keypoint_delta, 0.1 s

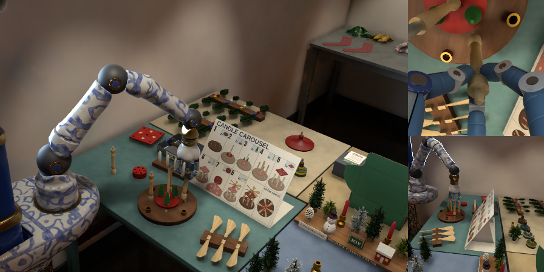R 21 1036 1439, 0 100 0, 88 1 48, 8, tips 0 -11 145, 11 7 146, -10 7 146. Base. Camera 1937, 4 51 86, 100 -9 0

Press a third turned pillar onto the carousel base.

R500502500469500483531501517t500531477i459477456m541478455 B500500500
